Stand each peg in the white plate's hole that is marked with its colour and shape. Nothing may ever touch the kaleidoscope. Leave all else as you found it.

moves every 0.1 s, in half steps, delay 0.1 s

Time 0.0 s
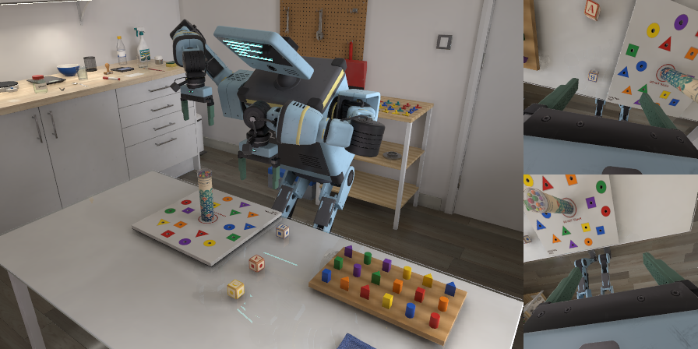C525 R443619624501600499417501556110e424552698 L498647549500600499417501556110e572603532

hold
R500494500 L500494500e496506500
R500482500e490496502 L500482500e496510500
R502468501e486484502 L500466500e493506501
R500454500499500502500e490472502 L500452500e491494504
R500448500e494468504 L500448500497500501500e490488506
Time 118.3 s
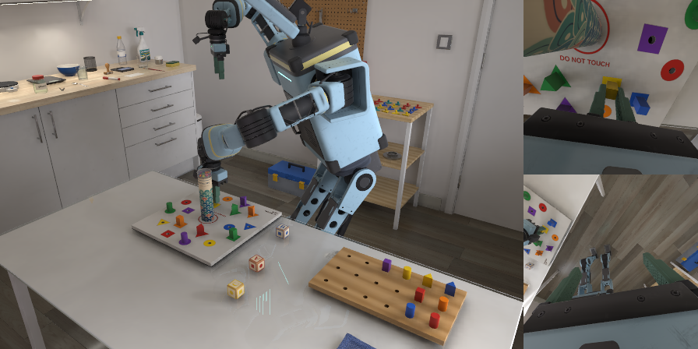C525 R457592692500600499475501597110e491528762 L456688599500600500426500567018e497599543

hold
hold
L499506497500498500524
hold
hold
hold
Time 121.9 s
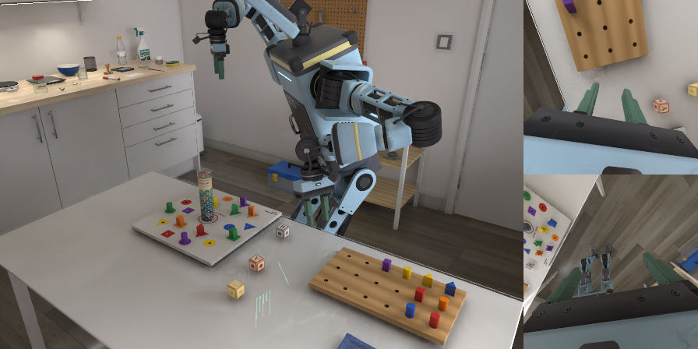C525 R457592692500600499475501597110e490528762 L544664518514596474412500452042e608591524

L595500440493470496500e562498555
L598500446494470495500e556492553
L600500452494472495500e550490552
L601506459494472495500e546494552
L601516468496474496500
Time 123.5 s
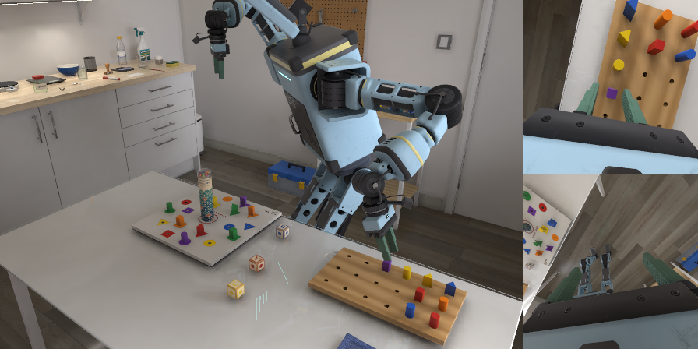C525 R457592692500600499475501597110e490528762 L591679499533591476441500419042e628585543

hold
L493512496500502500500
L487526496500504500500
L490532497500504500500
L496532498
L500526500
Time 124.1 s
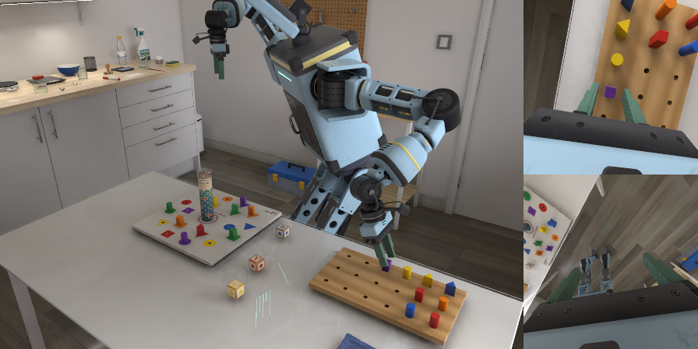C525 R457592692500600499475501597110e490528762 L590684499533591476440500420042e626587540

L500516500
L500508500
hold
hold
L502500501500500500460
L502500501500500500460
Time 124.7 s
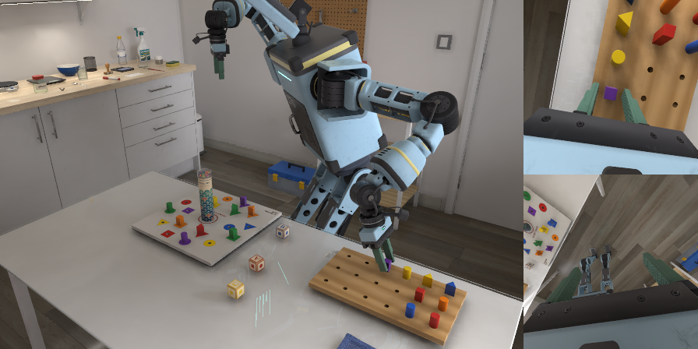C525 R457592692500600499475501597110e490528762 L589687499533591476440500420042e625588539

L500500500500500500460
L500500500500500500472
hold
hold
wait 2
L500478500
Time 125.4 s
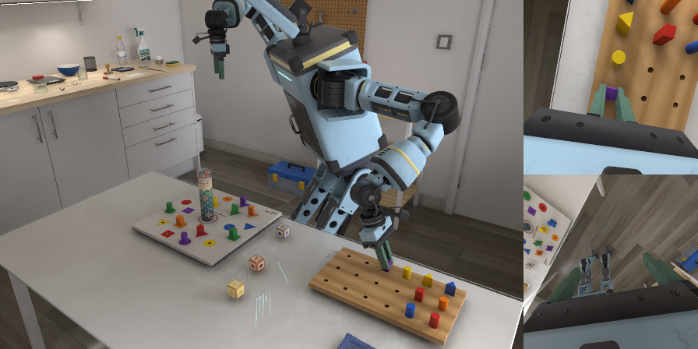C525 R457592692500600499475501597110e490528762 L590687499533591476440500420018e625588539

L496456498e516484517
L484438496500502500500e514484516
L466432492
L438436485500504500500
L411450480500506500500
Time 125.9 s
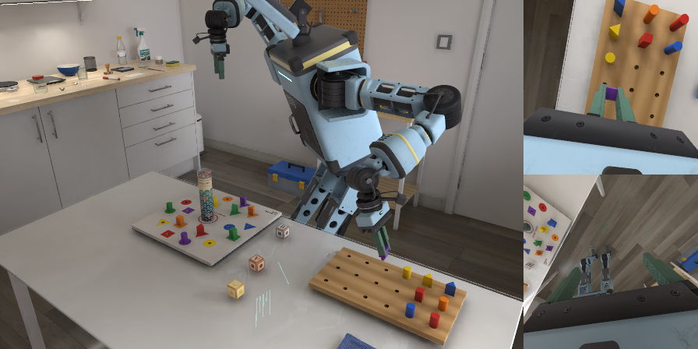C525 R457592692500600499475501597110e490528762 L585673497532591475439500421018e627585541

L396468479500508500500e443510440
L393486482500508500500e429516436
L390494488500506500500e422514437
L388498491500508500500e410514439
L388498496500508500500e409508445
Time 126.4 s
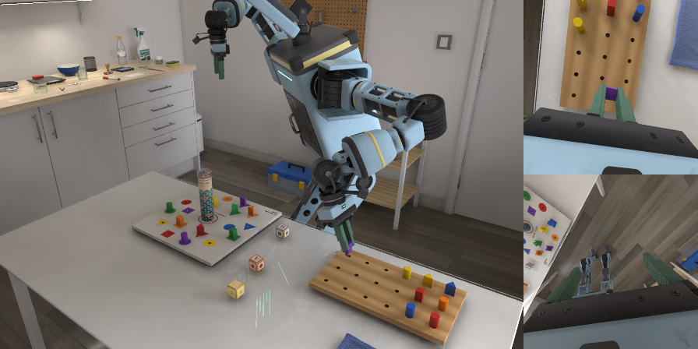C525 R457592692500600499475501597110e490527762 L556668493530591473434500425018e611587526

L388500500500508500500e406508451
L388498505500508500500
L389498507500510500500
L390498510499510502500
L391498513499508502500
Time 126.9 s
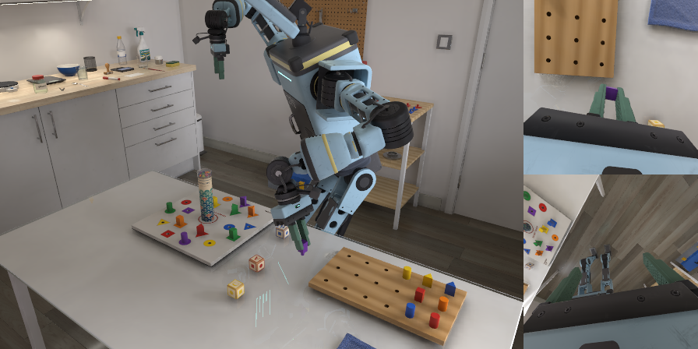C525 R457592692500600499475501597110e490528762 L526668493528591471428500431018e584588513

L391498517500508500500
L389500521500510500500
L390500523500510500500e392496502
L391498526499510502500
L392496529499510502500
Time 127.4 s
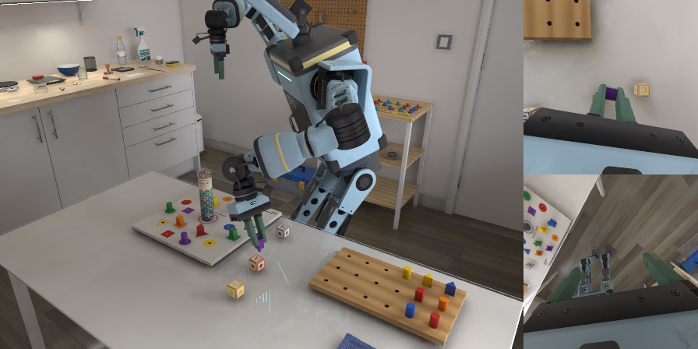C525 R457592692500600499475501597110e490528762 L493668499525591468422500438018e550587511

L396500533500510500500
L394500537500510500500
L395500539499510502500e402500536
L398498543501510503500
L398496547501510503500
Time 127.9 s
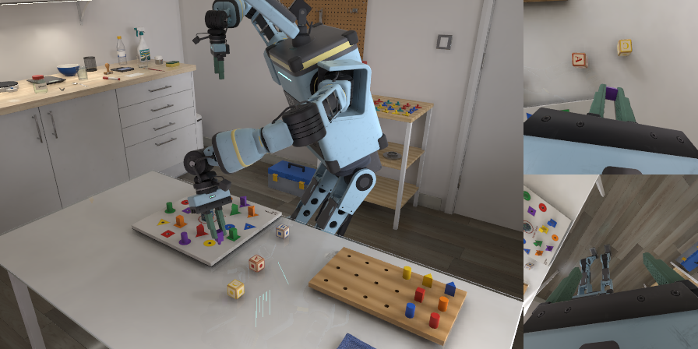C525 R457592692500600499475501597110e490528762 L468668508523591466417500444018e529588517

L403498552500510500500
L403498555500510500500
L406500558499510502500
L410500564499510502500
L413500571499510502500e422510584
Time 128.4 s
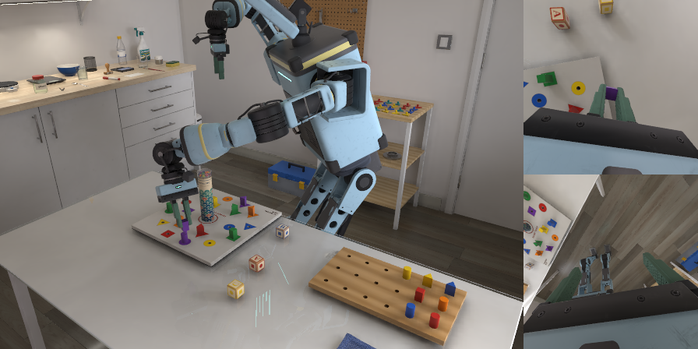C525 R457592692500600499475501597110e490528762 L442667522519591465412500452018e506591532

L418500575500508500500
L426496581499508502500
L437500589499510502500
L450500596499510502500
L463500600500508500500
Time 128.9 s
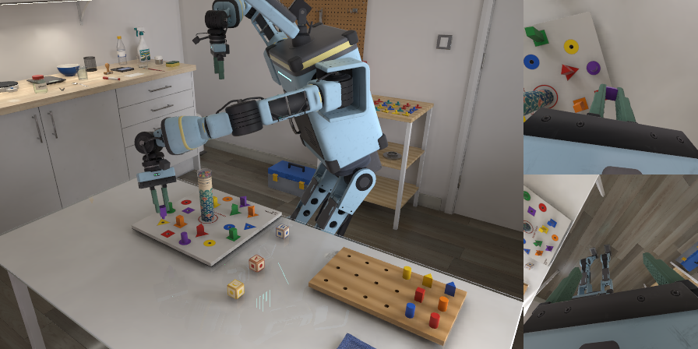C525 R457592692500600499475501597110e490528762 L422667545516592463409500459018e488595556

L484500604500506500500e478498554
L503500606500508500500e486490529
L526500605500508500500e497488501
L543500597501506498500e502488487
L554508580501504498500
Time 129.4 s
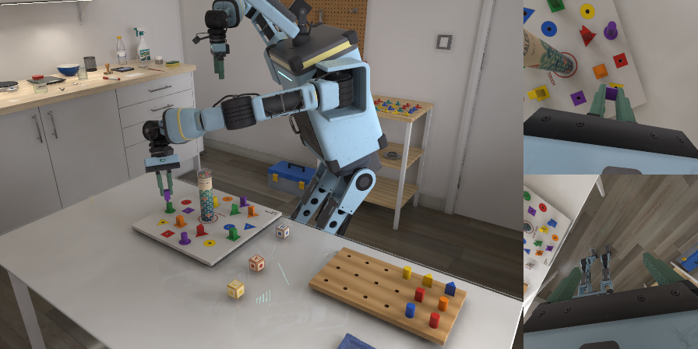C525 R457592692500600499475501597110e491527762 L422667573513591462406499466018e483595568

L556516566501504498500
L549520549
L537526534
L521528517
L506524505498500499500
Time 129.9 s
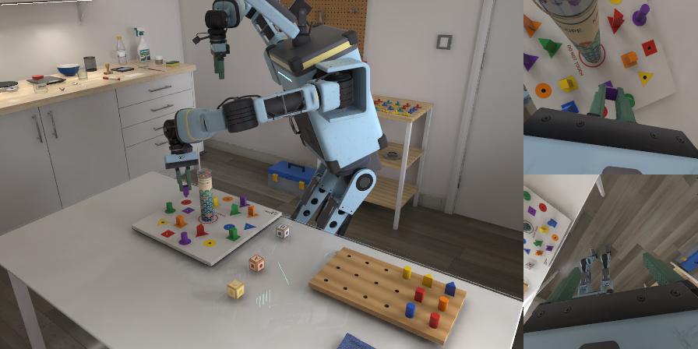C525 R457592692500600499475501597110e490528762 L433672587513592462405500468018e484595564

L500514500
hold
hold
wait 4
L498522499
L496544498
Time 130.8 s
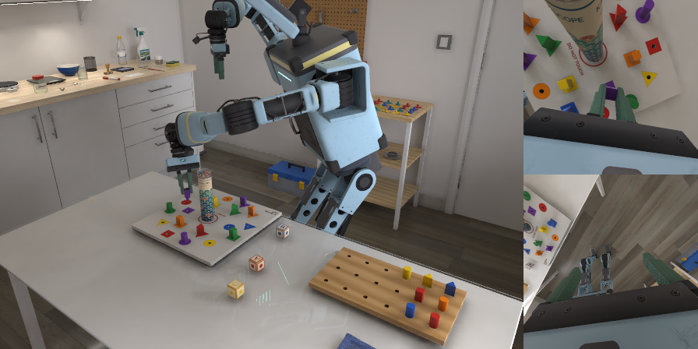C525 R457592692500600499475501597110e490528762 L434675588513591461405500468018e484597565

L498548499e498522517
L497538501
L499528502
L500524500
L501520498
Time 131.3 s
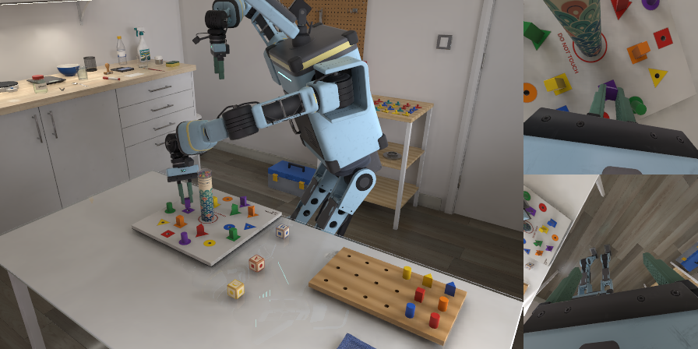C525 R457592692500600499475501597110e490528762 L433686588513591461405500468018e484604569

L500518500
L500512500
hold
L500502500
hold
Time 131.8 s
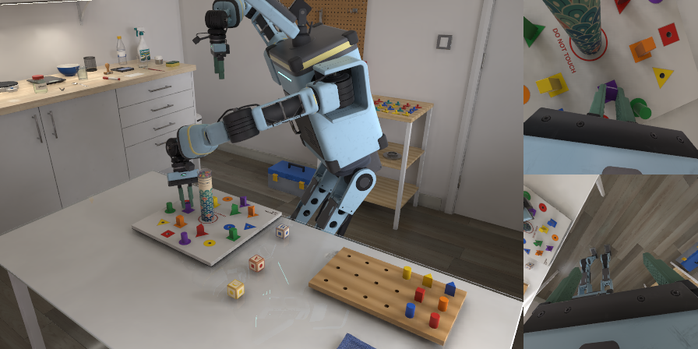C525 R457592692500600499475501597110e490528762 L433689587513591461405500468018e484605570

L500502500500500500524
hold
hold
hold
hold
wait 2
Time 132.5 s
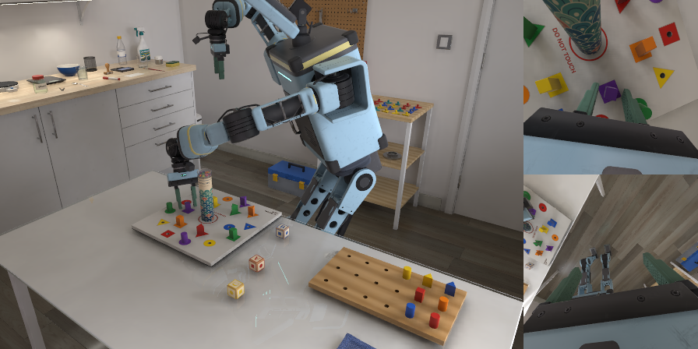C525 R457592692500600499475501597110e490528762 L433689587513591461405500468042e484605570

L500478500
L500456500
L496434498
L494420495e499450479
L487404489e499440479
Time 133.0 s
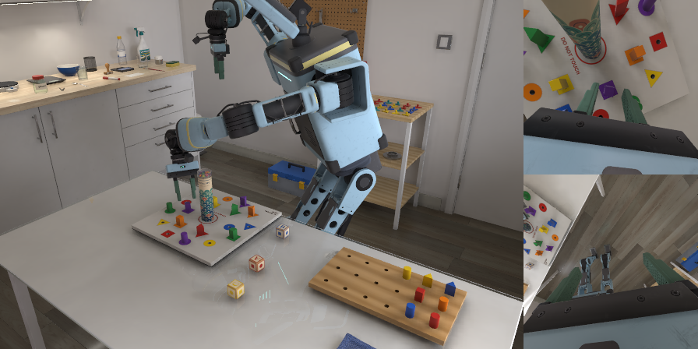C525 R457592692500600499475501597110e490528762 L433678587513591461405500468042e484601567

L480398481503500499500e500442482
L473400473e504448484
L463406462504502502500e501452489
L457424447504502502500e502464492
L456438431504502502500e501472494
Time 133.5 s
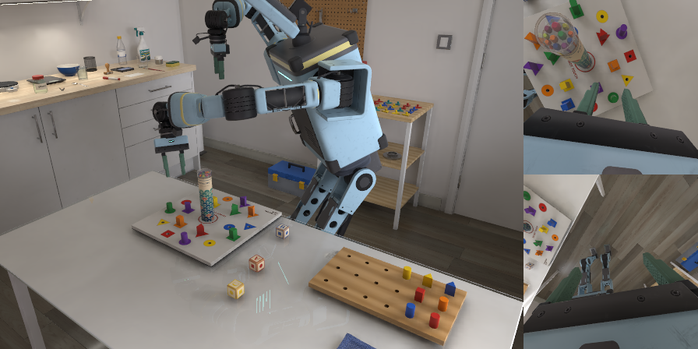C525 R457592692500600499475501597110e490528762 L425652580511592463405500469042e484586562

L471466414504502500500e512486477
L494486401505500503500e520492452
L527500402505500503500e539494421
L555502413504502502500e559490404
L576502424504502502500e571490399
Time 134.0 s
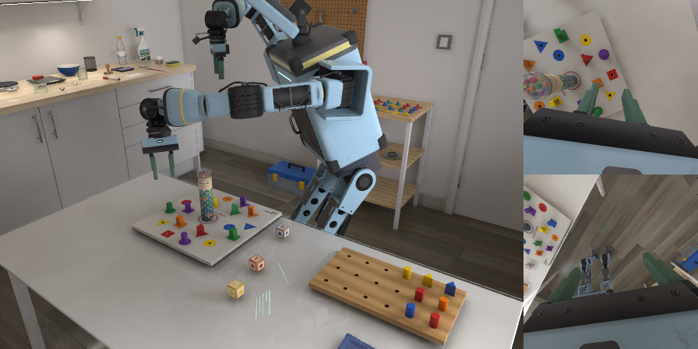C525 R457592692500600499475501597110e490528762 L425646556510594467405500470042e490582552

L586502436506502501500e582490402
L593502444506502501500
L597500448506502501500
L599502453
L601502459504500500500
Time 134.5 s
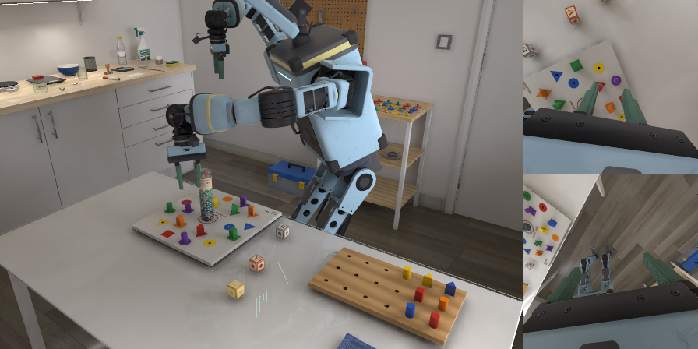C525 R457592692500600499475501597110e490528762 L452646538508596472404500472042e517580523

L602502461506502501500e600498447
L602500461506502501500
L603500464506502501500
L604504467507500499500
L604502467506500501500
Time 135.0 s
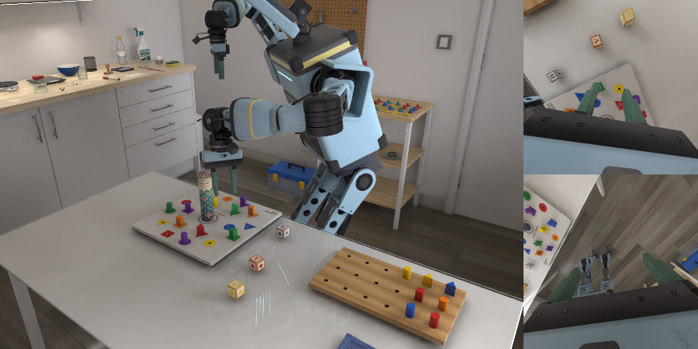C525 R457592692500600499475501597110e490528762 L477646530506597476403499474042e540581513

L606502468506502501500
L606502470506502501500
L604502471506502501500
L604502471506502501500
L605502470506502501500e623522530
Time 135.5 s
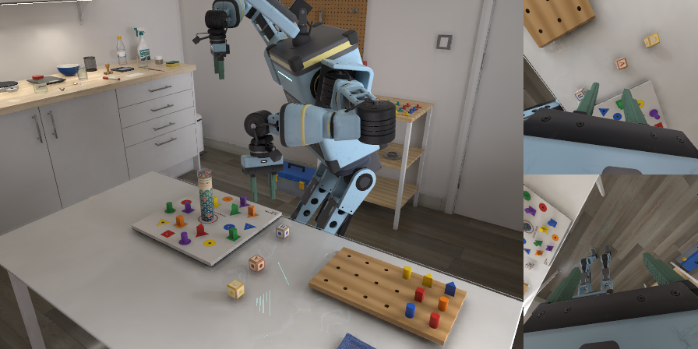C525 R457592692500600499475501597110e490528762 L505647522504598482403499476042e574585511

L605502470506502501500e622526538
L604500471506502501500e615528551
L604500471506502501500e611524560
L604502471506502501500e603518567
L605500470506502501500e596512572
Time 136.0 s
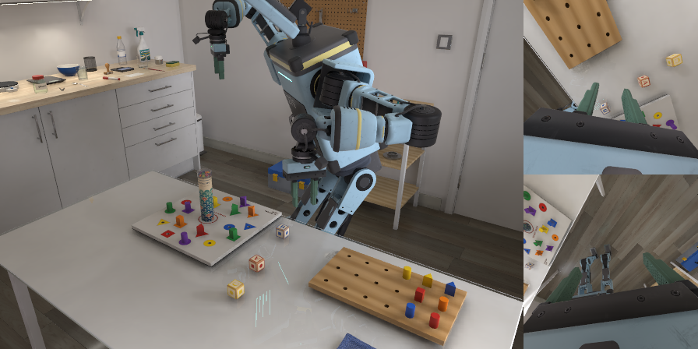C525 R457592692500600499475501597110e490528762 L533647514502599488403499477042e606592523

L605502470504502500500e580514573
L603502469504500500500e571510573
L604502467506500501500e563502572
L603500464505502503500e553500569
L603502464504502500500e543502562
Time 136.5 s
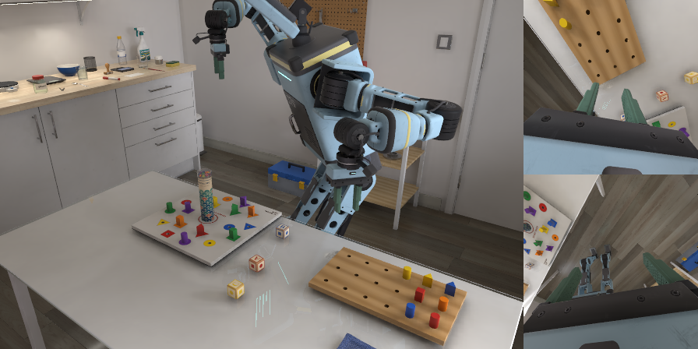C525 R457591692500600499475501597110e491528762 L562647505501600493402499479042e628594543

L603502464504502500500e532500552
L599502462504502502500e525498544
L596518461504502502500e517502533
L587538461504502500500
L569564465
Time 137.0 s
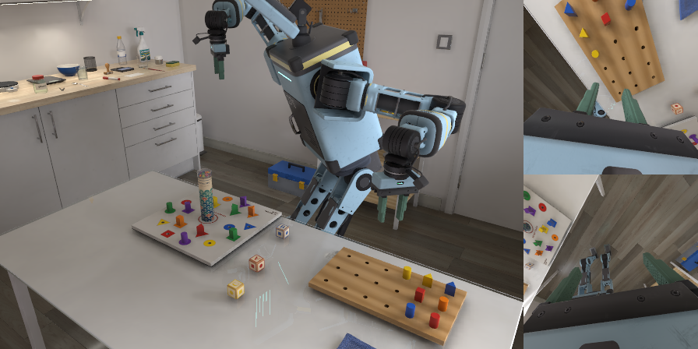C525 R457592692500600499475501597110e490528762 L589649495500600498402499480042e636595557

L551584474503500499500
L533590483e496502491
L520584487e494478481
L513570493500500500500e489472472
L506558496e489482477
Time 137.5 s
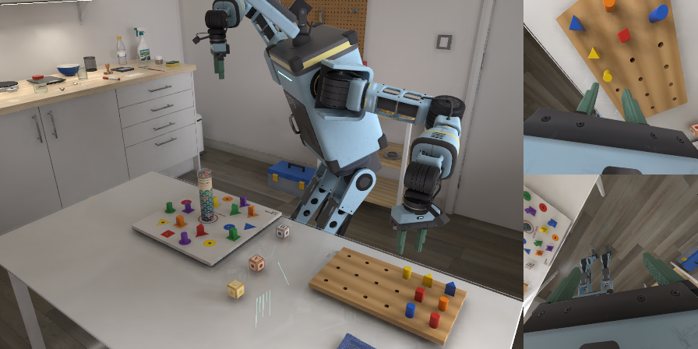C525 R457592692500600499475501597110e491528762 L600671490500600500402500481042e636595555

L501542498e491490482
L500526500e496494491
L500512500e496496491
L500504500
hold
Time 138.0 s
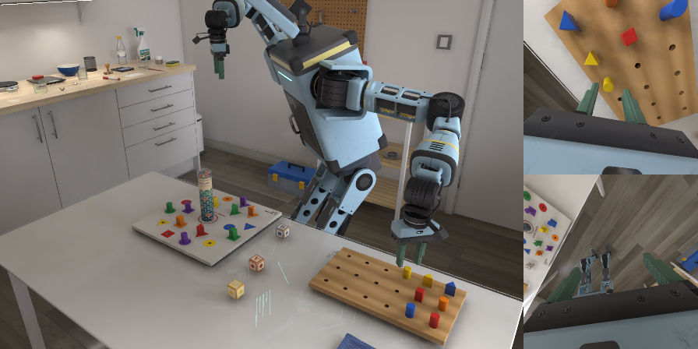C525 R457592692500600499475501597110e490528762 L600679490500600501402500481042e633592551

hold
hold
L503514504e499492497
L505528507e496486491
L504532504e493494487
L502530501e495508493
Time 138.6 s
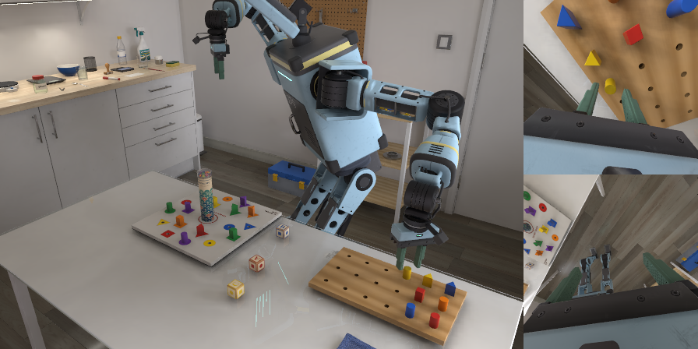C525 R457592692500600499475501597110e490528762 L601683491500600501402500482042e633591550

L500526500
L500518500
L500508500498500499500
L500502500
hold
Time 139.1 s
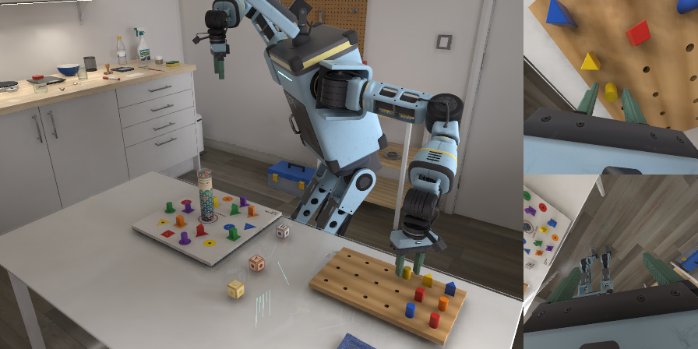C525 R457592692500600499475501597110e490528762 L601688491500600500402500482042e632593549

L500500500500500500460
L500500500500500500460
L500500500500500500465
hold
hold
